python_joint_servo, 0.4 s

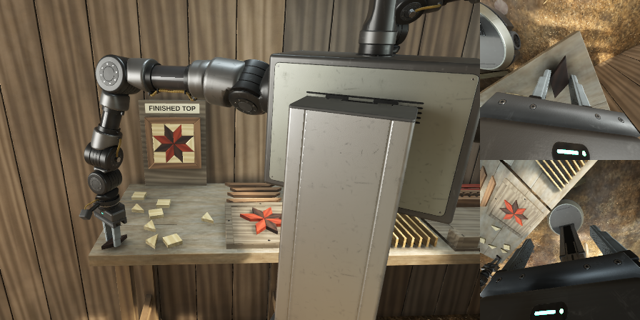R joints 131 0 -88 121 -68 36 -142, 317 13 453, 0 0 -100, 0 -100 0, 110. L joints 43 97 -145 90 11 5 73, -18 693 23, 0 0 -100, 21 98 0, 36. Torso joints 862. Base. Camera -673 -91 654, 83 43 -35, 46 -89 2
right.servo_j([2.285, 0.006, -1.530, 2.105, -1.188, 0.621, -2.474])
right.gripper.move(0.110)
left.servo_j([0.758, 1.700, -2.524, 1.571, 0.194, 0.095, 1.267])
left.gripper.move(0.036)
torso.move(0.862)
base.move(0.000, 0.000, 0.000)

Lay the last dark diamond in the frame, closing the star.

right.servo_j([2.286, 0.007, -1.530, 2.103, -1.188, 0.623, -2.476])
left.servo_j([0.632, 1.793, -2.243, 1.751, 0.030, 0.001, 1.178])
left.gripper.move(0.026)
